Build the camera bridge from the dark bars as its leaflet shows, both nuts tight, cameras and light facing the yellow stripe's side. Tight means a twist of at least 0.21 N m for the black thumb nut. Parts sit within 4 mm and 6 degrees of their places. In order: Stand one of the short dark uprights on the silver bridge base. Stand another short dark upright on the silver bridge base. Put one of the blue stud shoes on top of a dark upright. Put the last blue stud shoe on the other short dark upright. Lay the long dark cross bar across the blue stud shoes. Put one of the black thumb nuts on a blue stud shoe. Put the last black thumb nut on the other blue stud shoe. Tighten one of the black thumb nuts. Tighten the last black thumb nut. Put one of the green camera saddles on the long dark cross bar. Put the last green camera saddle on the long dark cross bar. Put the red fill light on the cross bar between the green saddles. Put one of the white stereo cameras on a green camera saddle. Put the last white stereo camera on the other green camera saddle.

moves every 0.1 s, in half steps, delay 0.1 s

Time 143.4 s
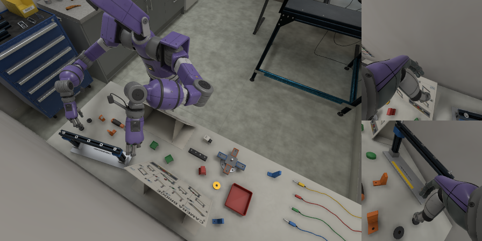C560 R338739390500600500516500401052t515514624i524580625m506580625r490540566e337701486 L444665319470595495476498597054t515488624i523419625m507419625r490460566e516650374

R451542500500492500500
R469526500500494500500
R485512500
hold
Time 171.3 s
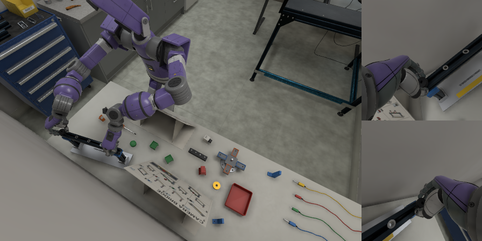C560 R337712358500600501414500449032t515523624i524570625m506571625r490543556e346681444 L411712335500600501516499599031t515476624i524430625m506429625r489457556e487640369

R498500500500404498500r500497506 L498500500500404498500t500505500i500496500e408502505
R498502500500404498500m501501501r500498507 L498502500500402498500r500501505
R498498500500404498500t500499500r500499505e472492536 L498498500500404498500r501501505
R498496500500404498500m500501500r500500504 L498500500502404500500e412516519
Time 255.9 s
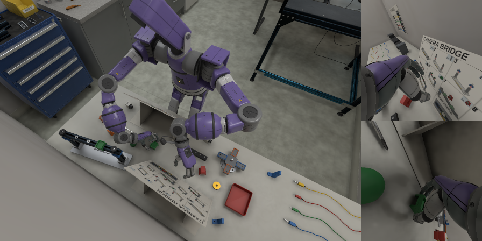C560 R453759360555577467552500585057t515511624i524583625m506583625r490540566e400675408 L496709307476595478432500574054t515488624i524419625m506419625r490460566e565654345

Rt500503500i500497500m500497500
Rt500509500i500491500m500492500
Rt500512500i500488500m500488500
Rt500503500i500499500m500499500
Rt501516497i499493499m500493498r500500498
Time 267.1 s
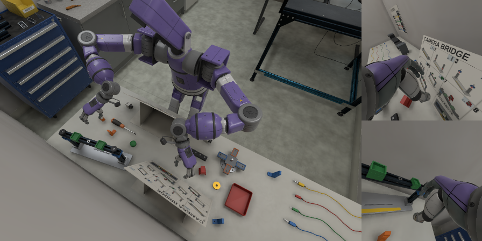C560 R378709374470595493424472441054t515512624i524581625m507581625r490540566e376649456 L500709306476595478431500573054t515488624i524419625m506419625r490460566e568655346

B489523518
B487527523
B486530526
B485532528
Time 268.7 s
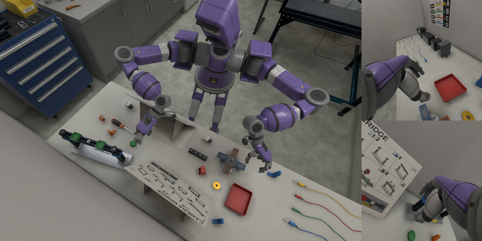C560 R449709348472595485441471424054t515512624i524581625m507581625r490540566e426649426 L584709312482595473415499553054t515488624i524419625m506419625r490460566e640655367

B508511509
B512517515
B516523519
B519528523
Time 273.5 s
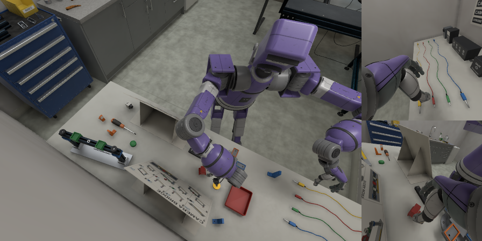C560 R531735318467594498488498599060t515510624i524584625m507584625r490540566e504656334 L659709289490595469405500530054t515488624i524419625m506419625r490460566e698655357

R504514507497518503500
R501506504498508500500
R500502502
hold
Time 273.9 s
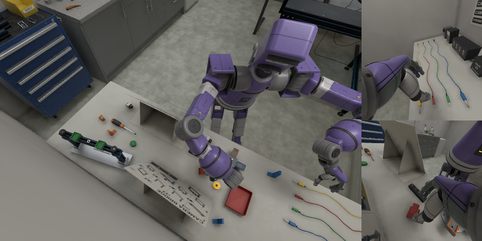C560 R531738319466594500501500600060t515510624i524584625m507584625r490540566e503658334 L659709289490595469405500530054t515488624i524419625m506419625r490460566e698655357

hold
R498506500t500503500i500497500m500497500
R496514501t500507500
R494528500t500502500i500498500m500498500
R491538498
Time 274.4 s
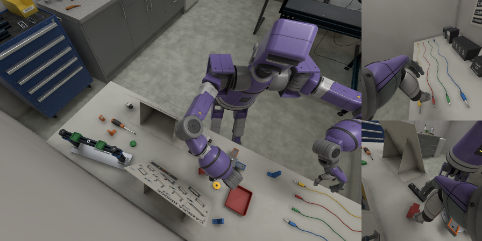C560 R531740319466594500501500600053t515514624i524582625m507582625r490540566e504660334 L659709289490595469405500530054t515488624i524419625m506419625r490460566e698655357

R492542500500500500500
R492544500
R494538501
R496528501
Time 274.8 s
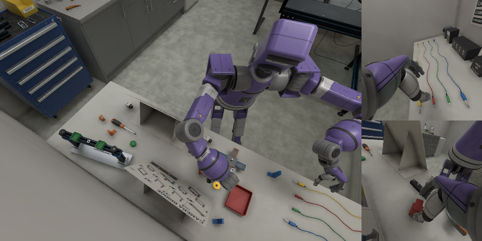C560 R529750319466594500501500600054t515512624i524582625m507582625r490540566e505665334 L659709289490595469405500530054t515488624i524419625m506419625r490460566e698655357

R498518500
R500510498
R500506500
hold
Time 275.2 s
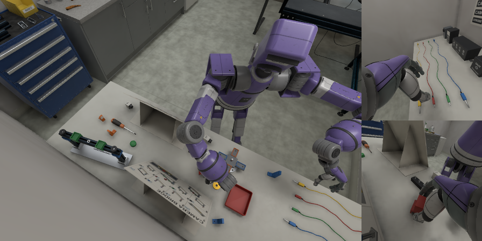C560 R529753319466594500501500600054t515512624i524582625m507582625r490540566e506667334 L659709289490595469405500530054t515488624i524419625m506419625r490460566e698655357

hold
Rt500502500i500497500m500497500
Rt500508500i500492500m500492500
Rt500512500i500488500m500488500
Rt500511500i500490500m500490500
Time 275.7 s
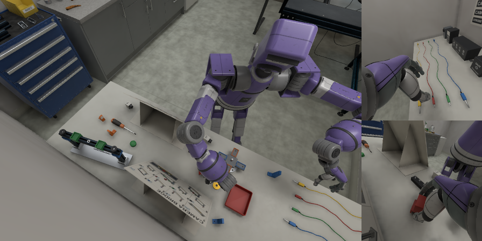C560 R529753319466594500501500600040t515519624i524574625m507574625r490540566e505667334 L659709289490595469405500530054t515488624i524419625m506419625r490460566e698655357

Rt501509499i500495499m500495499r500500499
Rt502523494i499490497m499490496r500500497
Rt504537486i498483495m499483493
Rt504537485i498481495m499482493r500500497
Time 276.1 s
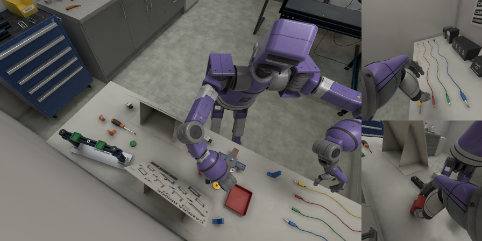C560 R529753319466594500501500600032t515524624i524571625m506571625r490540564e505667334 L659709289490595469405500530054t515488624i524419625m506419625r490460566e698655357

R500498500t504538485i498479494m499480492r500500497
R500494500t503535487m499481493
R500488500t503532489i498482495m500483494r500501497
R500476500t503528491i498485496m500486495r500501497
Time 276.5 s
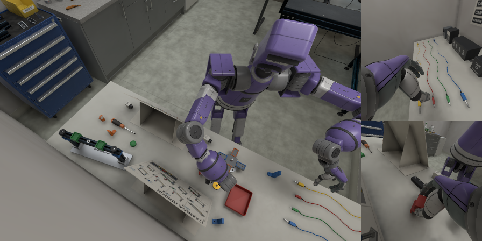C560 R529752319466594500501500600032t515524624i524570625m506570625r490541560e505666334 L659709289490595469405500530054t515488624i524419625m506419625r490460566e698655357

R500466500t502523493i498488497m500488496
R500460500t502519495i499490498m499490497r500501497
R500462500t501516496i499491498m499492498
R500472500r500501498
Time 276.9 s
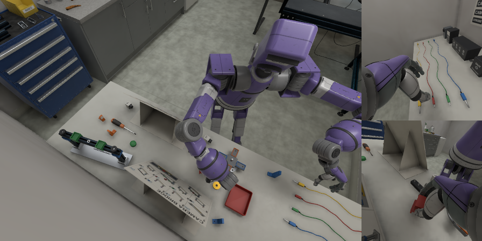C560 R529745319466594500501500600033t515523624i524571625m506571625r490542557e503661335 L659709289490595469405500530054t515488624i524419625m506419625r490460566e698655357

R500482500r500501499
Rt502520495i499490498m500490497
Rt502523494i499488497m500488496
R500500500t502524493
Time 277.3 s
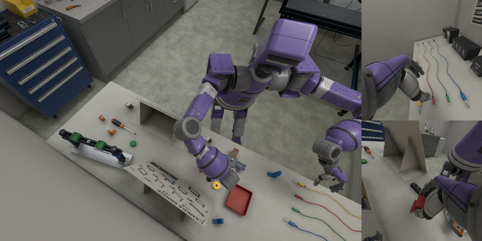C560 R529741319466594500501500600033t515523624i524571625m506571625r490543556e502660335 L659709289490595469405500530054t515488624i524419625m506419625r490460566e698655357

Rt502523493
Ri498488497
hold
R498494499500498500500
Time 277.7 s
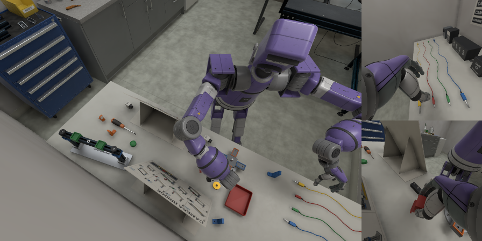C560 R529741319466594500501500600033t515523624i524570625m507571625r490543556e502660335 L659709289490595469405500530054t515488624i524419625m506419625r490460566e698655357

R493484496500494500500
R485466489500486500500
R477446481500476500500
R466426474500468502500
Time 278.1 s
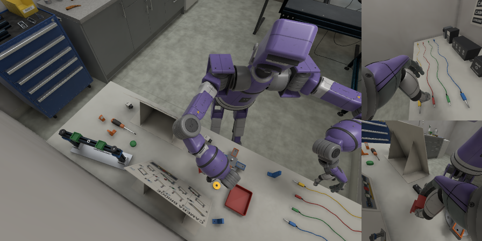C560 R525732316466594495487500599033t515523624i524570625m507571625r490543556e501656336 L659709289490595469405500530054t515488624i524419625m506419625r490460566e698655357

R459412469500460502500t503524493m499488496e483444515
R454404464500454500500e482436519
R451402463500452502500
R449404462500452502500
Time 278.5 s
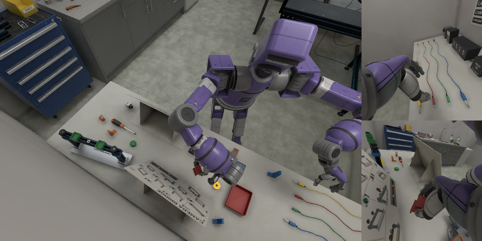C560 R516714309469594485458500591032t515523624i523570625m506570625r490543556e496643340 L659709289490595469405500530054t515488624i524419625m506419625r490460566e698655357

R448408460500450502500e480436534 Le500498500
R446412460500448502500e481436538
R444414459499446502500e472450544
R443420457498446500500
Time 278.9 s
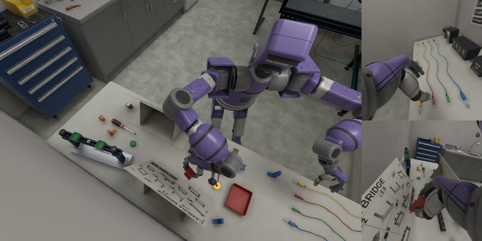C560 R503692298478594473423500564032t515523624i523571625m506570625r490543556e490631349 L659709289490595469405499530054t515488624i524419625m506419625r490460566e698654357

R441422455498444500500
R439430454500442502500
R441436453499442502500
R440442451498442500500e457516548
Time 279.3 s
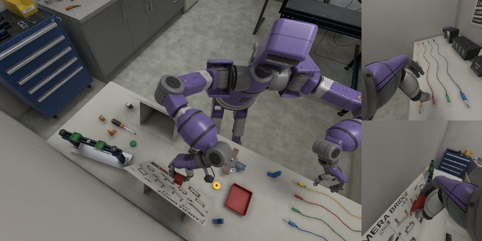C560 R492678289489594467405500531032t515523624i523571625m506570625r490543556e482627360 L659709289490595469405499530054t515488624i524419625m506419625r490460566e698654357

R441450453498444500500e457532542
R441456455498446500500e464532536
R446464458498450500500e471530530
R459478467498462500500e479526522
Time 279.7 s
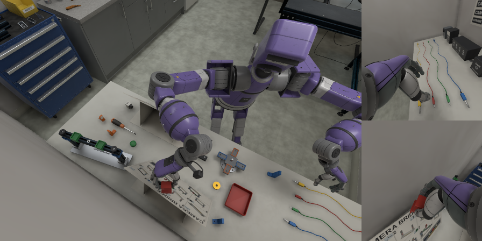C560 R480669280503594466400500491032t515523624i523571625m506570625r490543556e474634368 L659709289490595469405500530054t515488624i524419625m506419625r490460566e698654357

R474486478498476500500
R486492487498486500500t501524493
hold
hold
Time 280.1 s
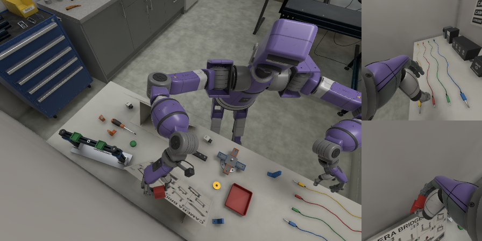C560 R476667277507594466402500479032t514523624i523570625m506571625r490543556e473635369 L659709289490595469405500530054t515488624i524419625m506419625r490460566e698654357

hold
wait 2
R500502500
hold
hold
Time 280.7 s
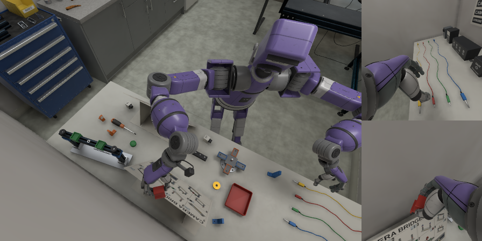C560 R476667277507594465402500479032t514523624i523570625m506571625r490543556e473635369 L659709289490595469405500530054t515488624i524419625m506419625r490460566e698654357

hold
B499498497
B497493487
B494487472
B491481458
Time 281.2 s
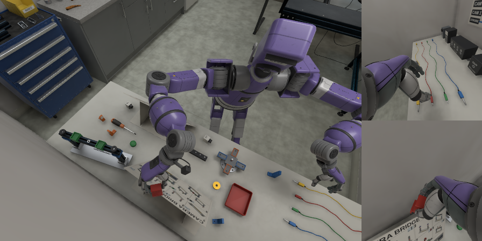C560 R465667285505594465401499485032t514523624i523570625m506571625r490543556e468635375 L648709287488595470406499535054t515488624i524419625m506419625r490460566e693654353

R495502503500500498500 B489476447
B487471436
B485468432
B484467428
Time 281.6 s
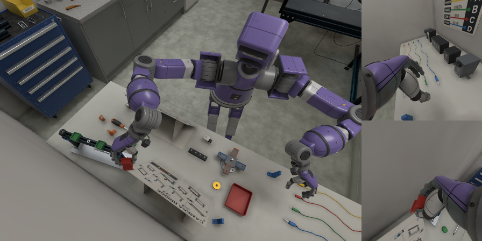C560 R433667313499594465400500502032t514523624i523570625m506571625r490543556e451636404 L614709284483595472414499550054t515488624i524419625m506419625r490460566e668654341

B484467428
B485468429
B487472437
B488476445
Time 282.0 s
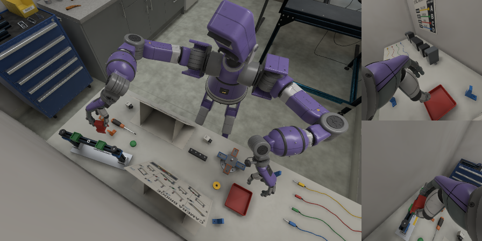C560 R398667359492593465403500525032t514523624i523570625m506571625r490543556e437636440 L568709290478595477427500569054t515488624i524419625m506419625r490460566e636654333

B491481458
B494486470
B497493486
hold
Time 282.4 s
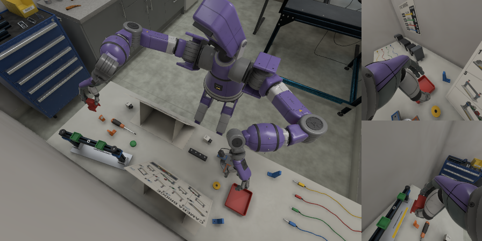C560 R390667376489593466405500532032t514523624i523570625m506571625r490543556e434636457 L553709294476595478433500574054t515488624i524419625m506419625r490460566e622654332

hold
hold
hold
hold
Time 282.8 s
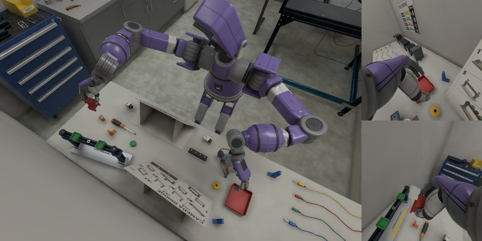C560 R390667375489593466405500532032t514523624i523570625m506571625r490543556e434636457 L554709293476595478432500574054t515488624i524419625m506419625r490460566e622654332

hold
hold
R500500498
R494504491
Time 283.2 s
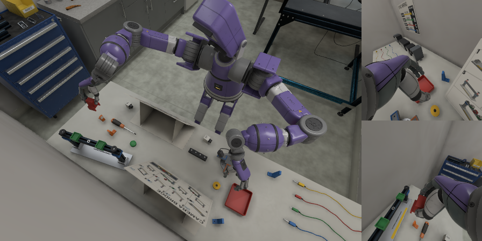C560 R390667375489593466405500532032t514523624i523570625m506571625r490543556e434636457 L554709294476595478433500574054t515488624i524419625m506419625r490460566e622654332

R488508478
R477520460
R469534444
R462556433
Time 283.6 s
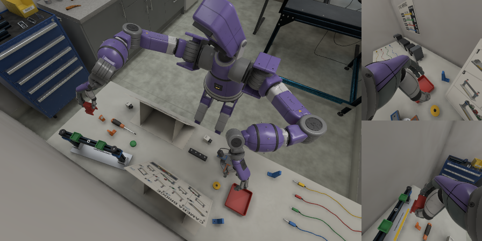C560 R385672367489594467405500532032t514523624i523570625m506571625r490543556e434635448 L554709294476595478433500574054t515488624i524419625m506419625r490460566e622654332

R462570431
R462584433
R466590441
R473588451
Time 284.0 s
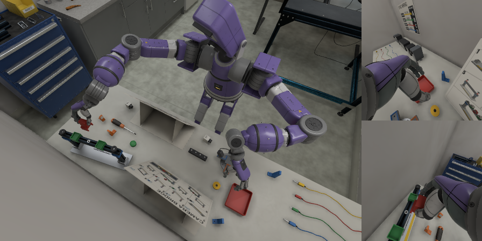C560 R377691352490594467405501532032t514523624i523570625m506571625r490543556e435642432 L554709294476595478433500574054t515488624i524419625m506419625r490460566e622654332

R480574462
R485552473499500502500
R492532484
R496514493500500502500
